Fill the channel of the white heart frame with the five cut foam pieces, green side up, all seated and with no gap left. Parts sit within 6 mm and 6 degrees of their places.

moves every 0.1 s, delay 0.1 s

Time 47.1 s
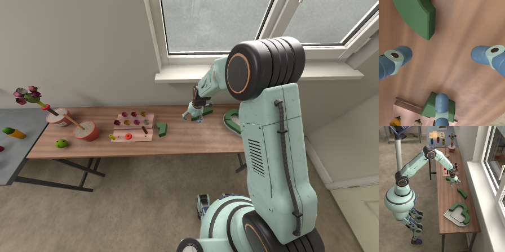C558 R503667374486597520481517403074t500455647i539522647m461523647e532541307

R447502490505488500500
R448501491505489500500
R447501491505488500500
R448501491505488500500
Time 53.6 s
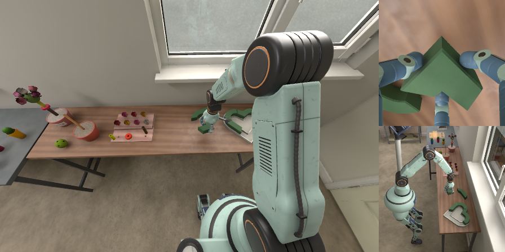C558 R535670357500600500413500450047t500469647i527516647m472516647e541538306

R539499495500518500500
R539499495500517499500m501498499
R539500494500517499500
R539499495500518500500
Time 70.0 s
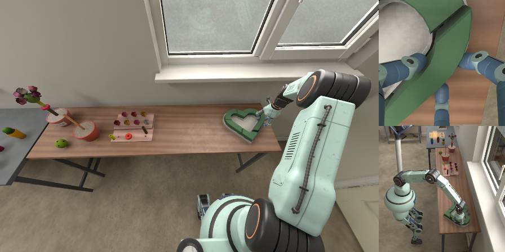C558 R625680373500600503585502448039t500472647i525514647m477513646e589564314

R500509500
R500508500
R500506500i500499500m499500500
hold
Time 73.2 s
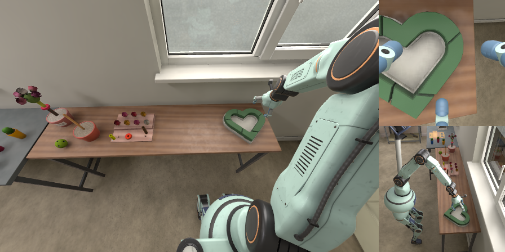C558 R611644375521590538585502448096t500444647i549528647m452528647e569529294

hold
hold
hold
hold
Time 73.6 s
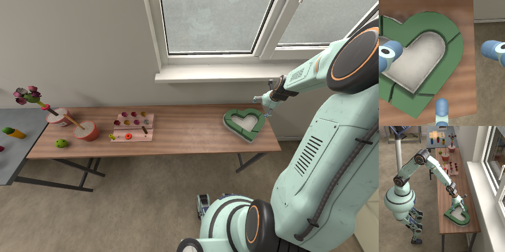C558 R611644375521590538585502448096t500444647i549528647m452528647e569529294

done
